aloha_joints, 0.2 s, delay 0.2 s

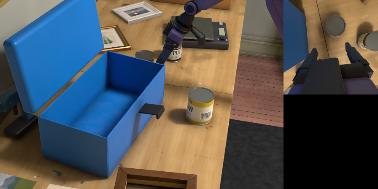R joints 44 -32 30 101 9 25 -18, 565 -179 1008, 42 -2 -91, -4 -100 0, 94. Camera 318 1290 1864, 18 -80 -57, -97 -23 2
[0.766, -0.552, 0.517, 1.767, 0.166, 0.440, -0.309, 1.00]

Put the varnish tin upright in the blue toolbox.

[0.668, -0.422, 0.694, 1.447, 0.095, 0.562, -0.189, 1.00]
